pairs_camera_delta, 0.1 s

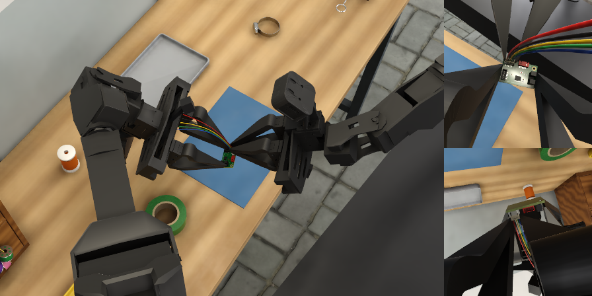R 22 -2 851, -87 9 48, -21 82 -53, 7. L -4 10 862, 83 43 35, -22 83 -51, 29. Camera 853, 4 -50 -86

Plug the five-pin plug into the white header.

R: position x=+0 y=+1 z=+1 rotation rx=-0.4 ry=+0.2 rz=-0.1 grip=-4 | L: position x=+0 y=+0 z=+0 rotation rx=-0.1 ry=+0.1 rz=-0.1 grip=-4
